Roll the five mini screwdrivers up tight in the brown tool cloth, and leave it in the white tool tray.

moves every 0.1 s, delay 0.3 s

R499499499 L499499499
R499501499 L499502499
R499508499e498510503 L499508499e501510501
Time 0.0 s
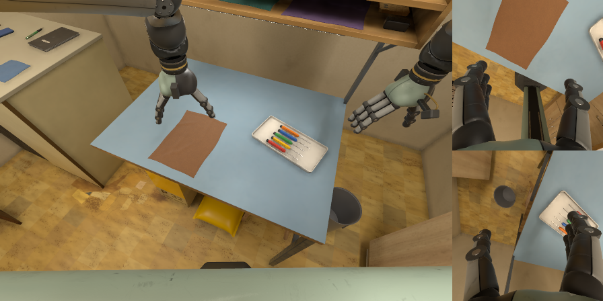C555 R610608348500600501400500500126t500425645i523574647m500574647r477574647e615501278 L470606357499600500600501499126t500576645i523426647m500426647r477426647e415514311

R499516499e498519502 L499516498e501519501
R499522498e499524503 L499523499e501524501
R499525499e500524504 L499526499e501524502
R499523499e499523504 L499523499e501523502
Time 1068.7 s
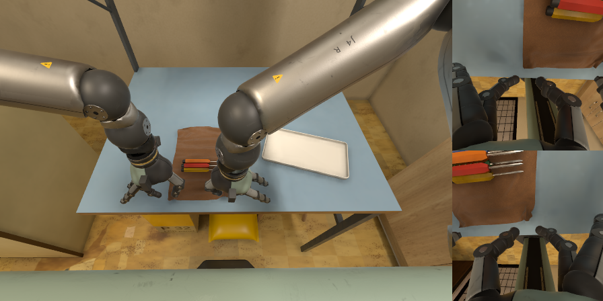C555 R500630306493599509600507499027t500477645i523603629m500521647r477603629e566518317 L459630306507599488600493500027t500523645i523399631m500478647r477397629e389526302

hold
hold
R499503502501500498500 L504504502500500502500
R498508506501500496500 L508508505500501504500e522499515
R498510507500500495500 L508510506500501505500
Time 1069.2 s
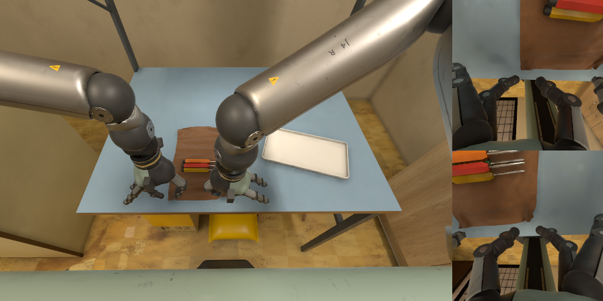C555 R500631306493599508600507499028t500477645i523603629m500522647r477603629e565519317 L460631306507599488600493500027t500523645i523399631m500478647r477397629e390527303

R499509505500500496500 L507510505501501505500
R500508502 L505509502
R500506501501500499500 L503506500500500501500
R500505500 L501506499
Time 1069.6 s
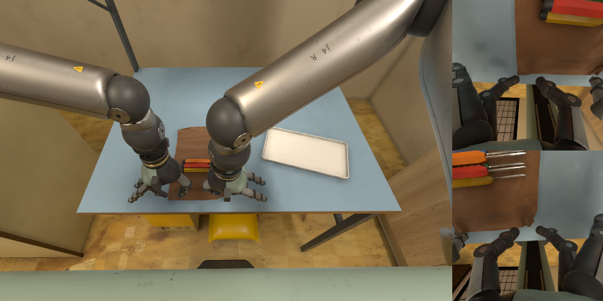C555 R499634309498600509600502499028t500477645i523603629m500522647r477603629e559521318 L462635308502599488600498499027t500523645i523399631m500478647r477397629e397527308

R500505499 L500506499
hold
R501501500
hold
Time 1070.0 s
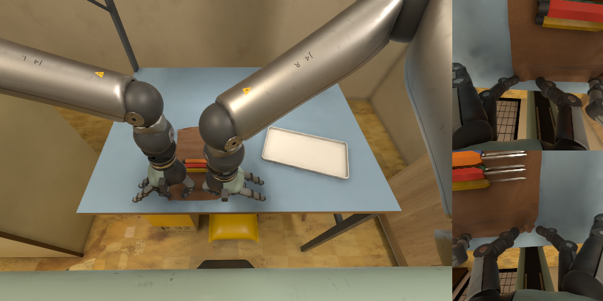C555 R499637310500600509600500499028t500477645i523603629m500522647r477603629e556523319 L464638308499599488600500499027t500523645i523399631m500478647r477397629e401529311

hold
hold
R500500499 L501501499
R500501499 L501502499
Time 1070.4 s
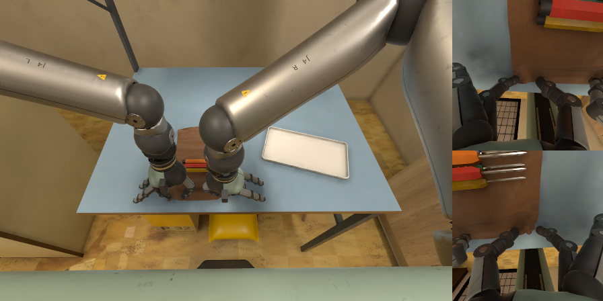C555 R499638310500600509600500499028t500477645i523603629m500522647r477603629e556523319 L463639308500599488600500499027t500523645i523399631m500478647r477397629e401530311

R501502499 L501502499
R501502499
R501502500
R501502500
R500502499 L502502499t500501500
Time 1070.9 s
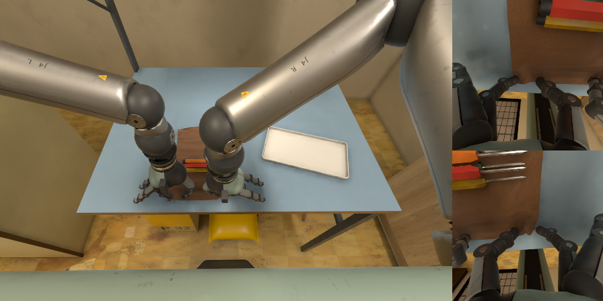C555 R499639310500600510600500499028t500477645i523603629m500522647r477603629e556524319 L464639309499599488600500499027t500523645i523399631m500478646r477397629e401530311

L504502499
R499502499 L505501499
R499502499t500499501 L505501499t500502501
R499502499 Lm500502500
hold
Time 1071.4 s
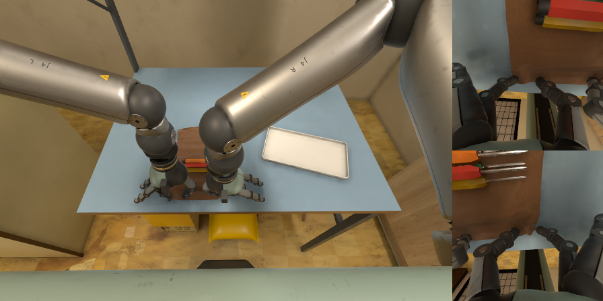C555 R498639310500600510600500499028t500477644i523603629m500523647r477603629e556524319 L464639309499599488600501499029t500523645i523399631m500477647r477397629e402530312

Rm500498500 Lt500501500
Rt500497501 Lm500503500
Rt500500501m500497500 Lt500499500i500498498
Rt500504501m500494500 L501502499t500496500m500505500
Lm500505500
Rt500504501m500494500 Lt500496500
Rt500505500m500494500 Lt500495500m500505500
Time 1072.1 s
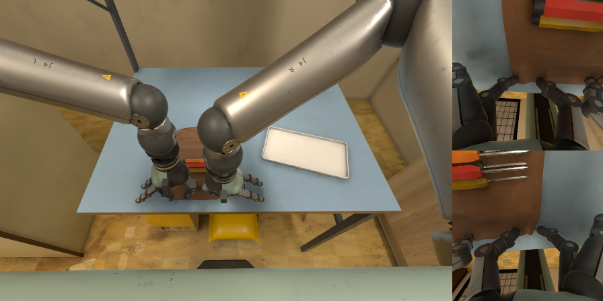C555 R498639310500600510600500500028t500478644i523603629m500524647r477603629e555524319 L465639309499599488600501499028t500523645i523400631m500477647r477397629e402530312

R502502499t500505500m500494500 Lm500505500
Rt500506500m500494500 Lt500495500
Rt500506500m500494500 Lt500495500m500505500
Rt500506500m500494500 Lt500495500m500505500
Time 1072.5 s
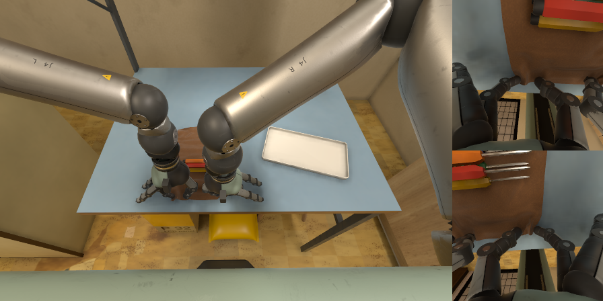C555 R497639310499600510600501500018t500481645i523603629m500517647r477603629e556524319 L465639309500599488600500499022t500520645i523400632m500481646r477397629e403530312

Rt500506500m500494500 L499501498t500495500
Rt500506500m500494500 Lt500494500m500505500
R503502499t500502499m500494499 L499502499t500494499m500505500
Rm500493499 Lt500493499m500505500
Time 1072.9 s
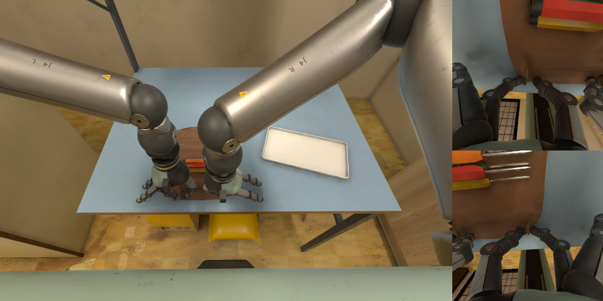C555 R497639310499600510600501499007t500486645i523603629m500511647r477603629e556524319 L465639309500599488600500499014t500518645i523400632m500486646r477397629e402530312

Rt500504499m500497499 Lt500493499m500505500
Rt500514494i500497503m500484491r500497502 Lm500505500
Rt500524489i500494505m500471481r500494505 Lt500493499m500505500
Rt500530483m500463471r500494505 Lt500498499m500505500
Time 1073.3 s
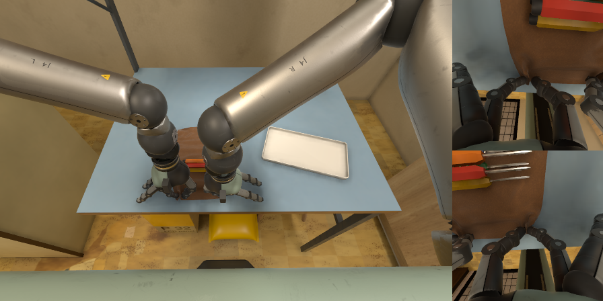C555 R497639310499600510600501499001t500486646i523603629m500506647r477603629e556524319 L465639309500599488600499499006t500515646i523400632m500492647r477397629e402530312

Ri500494505m500463472r500494505 Lt500493497m500508496
Ri500494505r500494505 Lt500482492i500500499m500522487r500503503
Rt500528484i500493505r500493505 Lt500472486i500503502m500534476r500506505
R503502499r500493504 Lt500469483i500506505m500537472r500508506
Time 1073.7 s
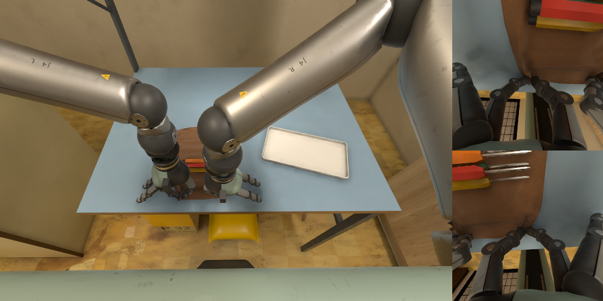C555 R497639310499600510600501499000t500488645i523598633m500504647r477598633e556524319 L466639309501599488600499499001t500514646i523400632m500495647r477397629e402530312

Ri500495503r500493504 Lt500470483i500505504r500507505
Ri500494504r500493504 Li500504503r500506505
Ri500493504r500493504 Li500503502r500507504
Rr500493504 Li500503502r500507504
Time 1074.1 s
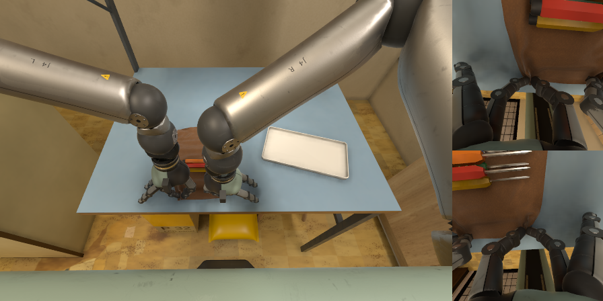C555 R497639310499600510600501499000t500488645i523591639m500504646r477591638e555524319 L466639309501599488600499499000t500513646i523406636m500497646r477402633e402530312

Ri500497502r500494503 L498501499r500507504
R503499501499500500500i500497501r500495502 L498498500500499500500i500502501r500507504
R503494502499500501500 L498495502500499498500r500507504
R502490504499500502500i500499500 L499490504i500502501r500507504
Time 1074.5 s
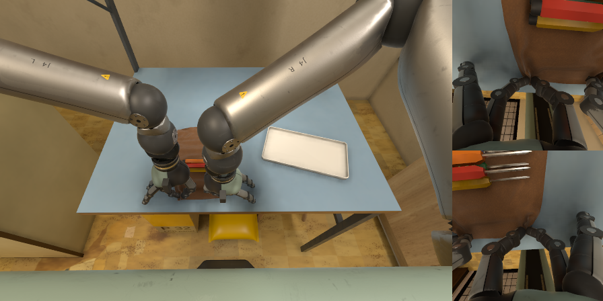C555 R497639310499600510600501500000t500488645i523584643m500504646r477583643e555524319 L466639309501599488600499499000t500513646i523410639m500497646r477411639e402530312

R502487504498500501500i500497501 L500486505499500499500t500475488i500504502m500531480r500507503
R502485506498500501500i500497501 L501485506498500500500t500481492i500506503m500523487r500506503
R501485507498500500500 L500487507t500484493m500519490
R501491504 L500492504i500504502r500502501
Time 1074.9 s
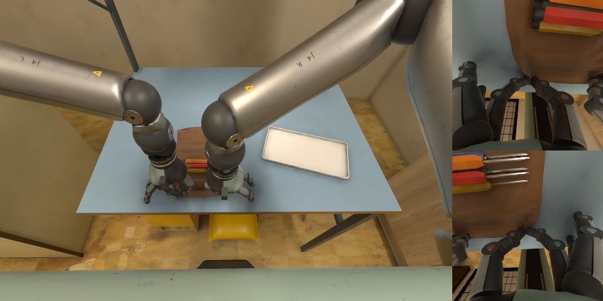C555 R498637311498600508600502500000t500488645i523581644m500504646r477578645e559523318 L465637310502599488600497500000t500513646i523413641m500497646r477418643e399529310

L500497501i500504502
Lr500499499
hold
hold
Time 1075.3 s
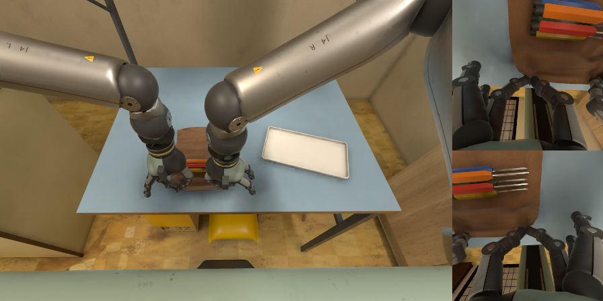C555 R498632314498600505600502499000t500488645i523578645m500504646r477578645e562520317 L465632313503599486600497500000t500513646i523418643m500496647r477424646e399527309

R501491507498500501500 L501492507497500500500i500501500
R501484515496500501500 L500484516495500500500
R501482520495500501500 L501482521495500499500i500501500
R501485520494500501500 L501485522495500499500
R501488523494500501500 L500489525494500500500
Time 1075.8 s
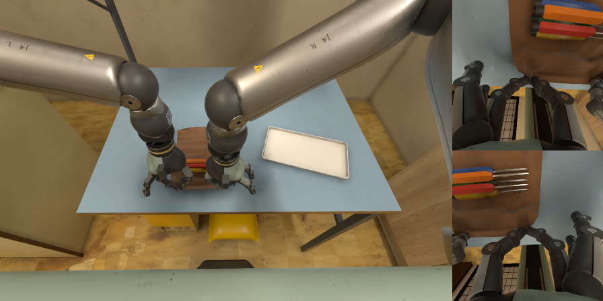C555 R499630315498600504600503499000t500488645i523578645m500504646r477578645e564520317 L465631314503599484600497500000t500513646i523421645m500496647r477423645e399526309

R501493525494500500500 L500494527495500500500
R500499525495500500500 L501499526496500500500
R500503523495500500500 L500503524496500500500
R501506521496500500500 L500506521497500501500
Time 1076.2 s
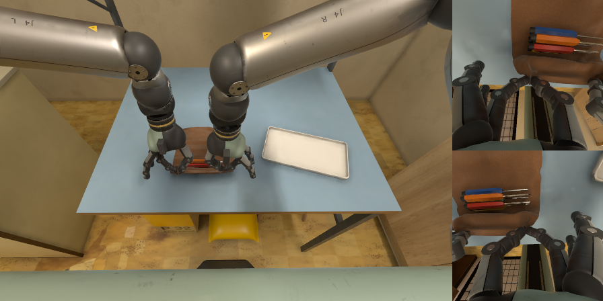C555 R499624324496600496600504499000t500488645i523578645m500504646r477578645e568518316 L465625324503597476600496500000t500513646i523422645m500496647r477423645e402523310

R501508519497500500500 L501509519497500501500
R500509515497500500500 L501510516498500500500
R500510512498500500500 L500510513498500500500
R500510509498500500500 L500510510
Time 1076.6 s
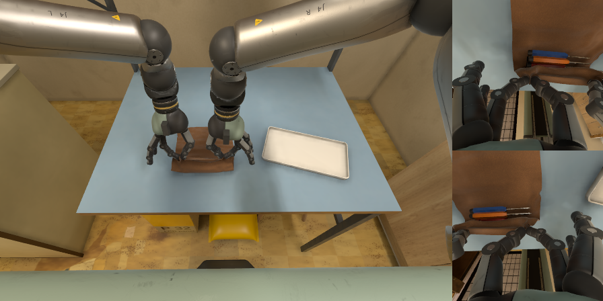C555 R499625335496599488600504499000t500488645i523578645m500504646r477578645e565520317 L465626335503595470600497500000t500513646i523422645m500496647r477423645e409525313

R501509507 L500509507499500500500
R501505503 L501505503
hold
hold
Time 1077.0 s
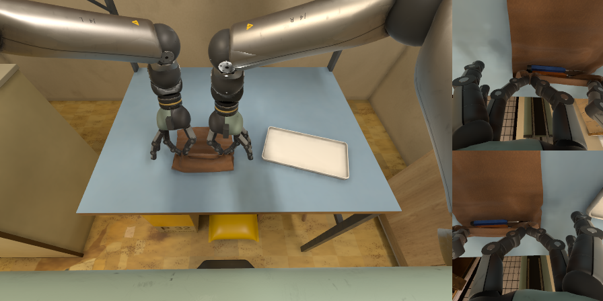C555 R499629340496599484600504499000t500488645i523578645m500504646r477578645e561524319 L465630341503594466600497500000t500513646i523422645m500496647r477423645e416528316

hold
L500499499
hold
R501499500499500500500
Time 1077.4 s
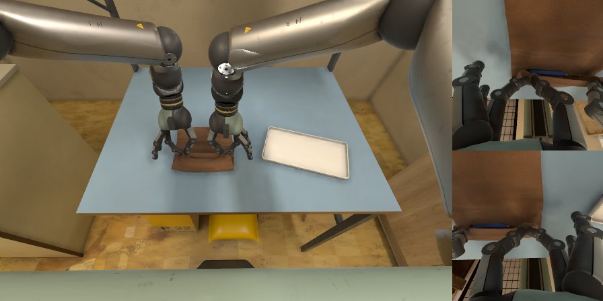C555 R499631341496599484600504499000t500488645i523578645m500504646r477578645e560525319 L465632342503594466600497500000t500513646i523422645m500496647r477423645e417529317

L499499499
hold
hold
hold
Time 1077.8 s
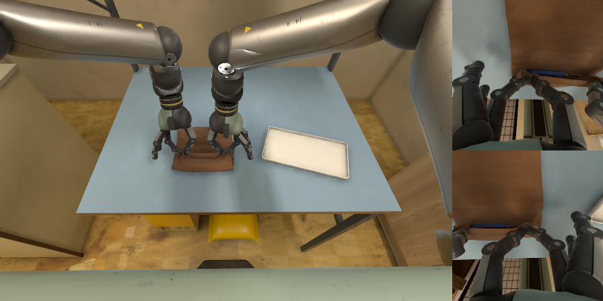C555 R499630342496598483600504499000t500488645i523578645m500504646r477578645e560525319 L465632342503594466600497500000t500513646i523422645m500496647r477423645e417529317

hold
hold
hold
hold
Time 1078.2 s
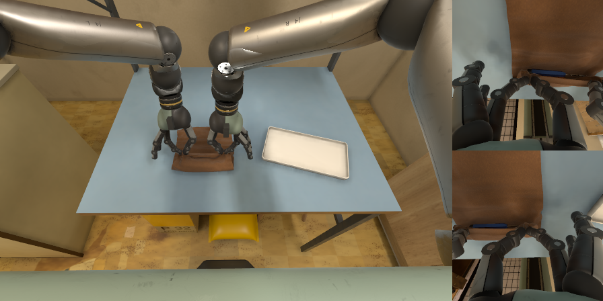C555 R499630342496598483600504499000t500488645i523578645m500504646r477578645e560525319 L464632342503594466600497500000t500513646i523422645m500496647r477423645e416529317

hold
hold
R500503500 L501503501
R500506502 L501506502
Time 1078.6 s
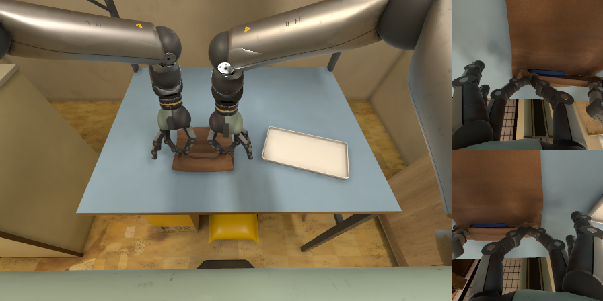C555 R499630342496598483600504499000t500488645i523578645m500504646r477578645e560525319 L464632342503594466600497500000t500513646i523422645m500496647r477423645e416529317

R500508502500501500500 L501507502
R500507502 L501506502
R501506501 L501506501
R501505500 L500505501
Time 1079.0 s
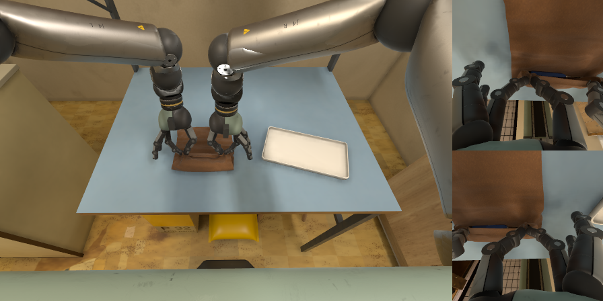C555 R499632342496598483600504499000t500488645i523578645m500504646r477578645e560526320 L465633343503594466600497500000t500513646i523422645m500496647r477423645e417530318

R500503500 L500503500
hold
hold
hold
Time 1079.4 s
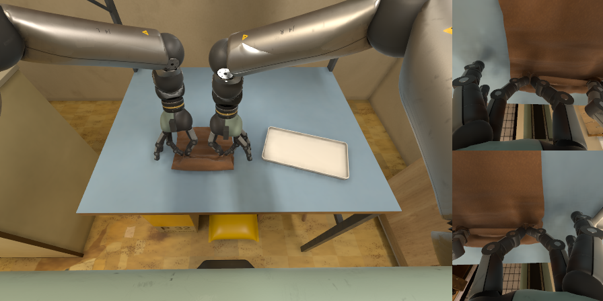C555 R499635343496598483600503498000t500488645i523578645m500504646r477578645e559528320 L465636344503594466600497500000t500513646i523422645m500496647r477423645e418532318

hold
Rm500464473 Lt500484493m500519490r500499500
R501499499t500519490i500506497m500475483r500507497 Lt500490495i500494497m500510493r500493497
Rt500502497i500514492m500498496r500514492 L500499499t500501498i500484491m500494498r500486492
Rt500490500i500519489m500516500r500519489 Lt500509499i500483490m500484500r500482489
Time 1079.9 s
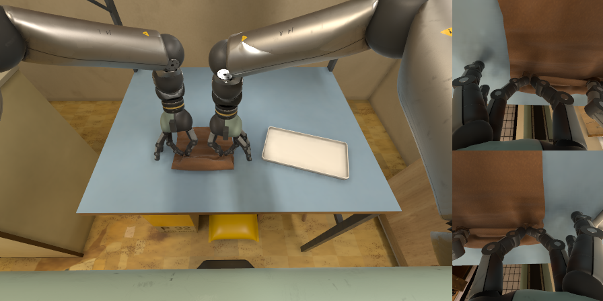C555 R499635343496598483600503498000t500488645i523578645m500504646r477578645e559529320 L465636344503594466600497500000t500513646i523422645m500496647r477423645e418532318

Rt500487500i500515490m500518500 Lt500512500i500487491m500482501r500485491
Rt500486501i500511492m500519501r500512492 Li500488491r500489492
Rt500493500i500508494m500509501r500508494 Lt500506500m500493500r500492494
Rm500502500 Lt500502500i500493495m500498500
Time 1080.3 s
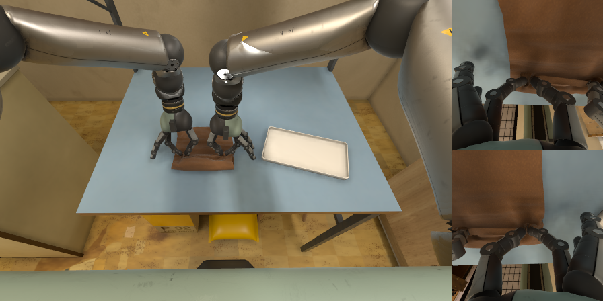C555 R499635343496598483600503498007t500485644i523593637m500510645r477593637e559529320 L465636344503594466600497500010t500516645i523408637m500488646r477408637e418532318

R501499499 L500499499
R502499499m500499500 L499499499
R503499500 L498499500
R503499500 L498499500
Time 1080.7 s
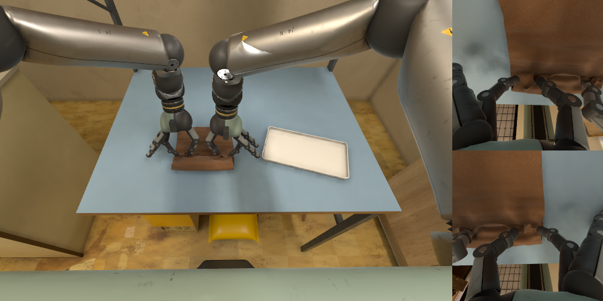C555 R499635343496598483600503498030t500476645i523602630m500523646r477601630e559529320 L465636344503594466600497500028t500524645i523398630m500478646r477400632e418532318

R503499501 L498498501
R503495502501500500500 L499495502502500500500
R502490504503499500500 L499491503504500500500e498491497
R502488506505499500500e500490497 L499489504505500500500
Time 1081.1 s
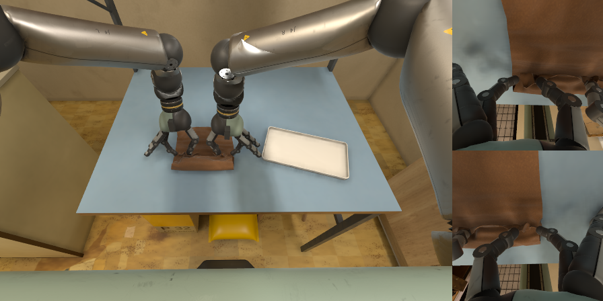C555 R500635344496598483600504498029t500476645i523603629m500522646r477602629e560529320 L464636344503594466600497500029t500524645i523397629m500478647r477398630e418532318

R502488508506500500500e500490497 L498488506506500500500
R501488515509500500500e500490497 L498488513507500500500
R500489522512500500500 L498489520508500500500
R500493525512500500500 L498492523509500500500
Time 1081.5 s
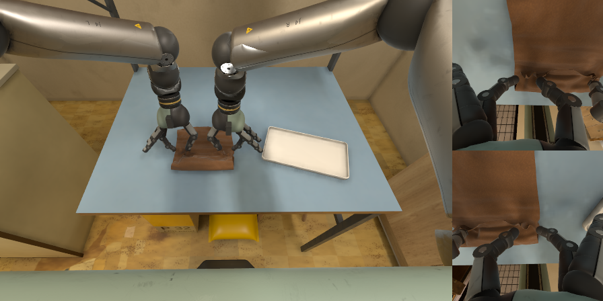C555 R500631347496599488600504499029t500476645i523603629m500522646r477603629e560525319 L463633347503596471600497500029t500524645i523397629m500478647r477398630e417529317

R499498524510500500500 L498495523508500500500
R499502524508500500500 L499499523507500500500
R499504524506500500500 L500504522507500500500
R498505525505500500500 L500506522507500500500
